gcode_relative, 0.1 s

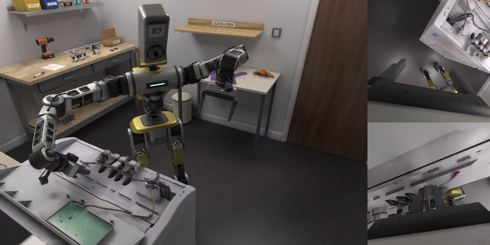R 400 -410 38, -39 51 -76, -85 -52 9, 23. L 503 127 237, 7 -28 -96, -53 -82 20, 110. Base. Camera 1273 -297 726, -80 30 -52, 36 93 -2

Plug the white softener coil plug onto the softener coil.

T1 G91 G1 X-0.4 Y2.9 Z-4.9 A1.1 B0.1 C0.7 S15.9
